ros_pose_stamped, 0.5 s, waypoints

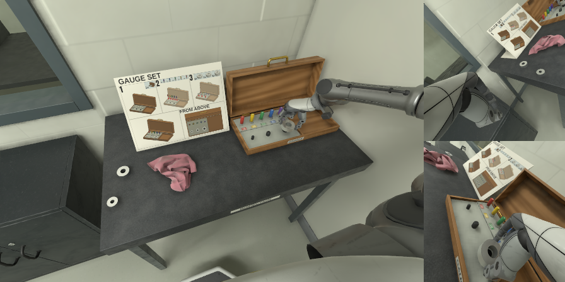R 597 -523 64, 3 2 -100, 76 65 4, 34, tips 12 12 134, 17 77 135, 7 48 68, -11 47 60. L 450 469 190, 3 -2 -100, -91 42 -3, 0, tips 17 -39 135, 17 -61 136, 7 -47 80, -11 -44 71. Base. Head -18 50. Camera 127 -24 669, 61 -20 -77, -31 -95 0
right_pose: {position: {x: 0.5968, y: -0.5228, z: 0.0637}, orientation: {x: 0.421, y: 0.907, z: 0.017, w: 0.009}}
right_gripper: {position: 0.0338}
right_thumb: {thumb_x: 0.0123, thumb_y: 0.0125, thumb_z: 0.1338}
right_index: {index_x: 0.0166, index_y: 0.0766, index_z: 0.1354}
right_middle: {middle_x: 0.0070, middle_y: 0.0484, middle_z: 0.0677}
right_ring: {ring_x: -0.0107, ring_y: 0.0467, ring_z: 0.0603}
left_pose: {position: {x: 0.4502, y: 0.4693, z: 0.1901}, orientation: {x: -0.537, y: 0.844, z: -0.015, w: 0.009}}
left_gripper: {position: 0.0000}
left_thumb: {thumb_x: 0.0166, thumb_y: -0.0391, thumb_z: 0.1347}
left_index: {index_x: 0.0171, index_y: -0.0614, index_z: 0.1359}
left_middle: {middle_x: 0.0072, middle_y: -0.0469, middle_z: 0.0803}
left_ring: {ring_x: -0.0107, ring_y: -0.0436, ring_z: 0.0710}
base: {forward: 0.0000, left: 0.0000, turn_left: 0.000}
head: {pan: -0.313, tilt: 0.874}

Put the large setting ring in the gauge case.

right_pose: {position: {x: 0.6020, y: -0.5196, z: 0.0565}, orientation: {x: 0.421, y: 0.907, z: 0.016, w: 0.009}}
right_gripper: {position: 0.0187}
right_thumb: {thumb_x: 0.0128, thumb_y: 0.0405, thumb_z: 0.1288}
right_index: {index_x: 0.0199, index_y: 0.0521, index_z: 0.1280}
right_middle: {middle_x: 0.0070, middle_y: 0.0479, middle_z: 0.0680}
right_ring: {ring_x: -0.0107, ring_y: 0.0460, ring_z: 0.0607}
left_pose: {position: {x: 0.4501, y: 0.4694, z: 0.1902}, orientation: {x: -0.537, y: 0.844, z: -0.016, w: 0.008}}
left_thumb: {thumb_x: 0.0162, thumb_y: -0.0395, thumb_z: 0.1349}
left_index: {index_x: 0.0168, index_y: -0.0613, index_z: 0.1358}
left_middle: {middle_x: 0.0071, middle_y: -0.0470, middle_z: 0.0800}
left_ring: {ring_x: -0.0106, ring_y: -0.0436, ring_z: 0.0711}
base: {forward: -0.0001, left: 0.0001, turn_left: 0.000}
